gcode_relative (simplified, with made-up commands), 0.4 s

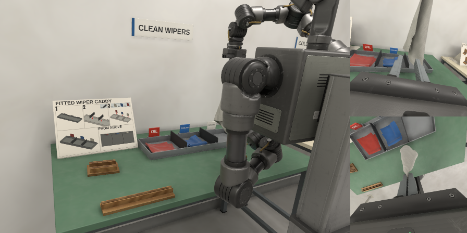R 521 -51 466, 0 0 -100, -7 -100 0, 2. L 406 -10 228, 98 -17 -4, -17 -99 -1, 32. Base. Camera -481 738 583, 86 -42 -28, -42 -91 6

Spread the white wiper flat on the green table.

T1 G91 G1 X0.0 Y0.0 Z0.0 A0.0 B0.0 C0.0 S0.0
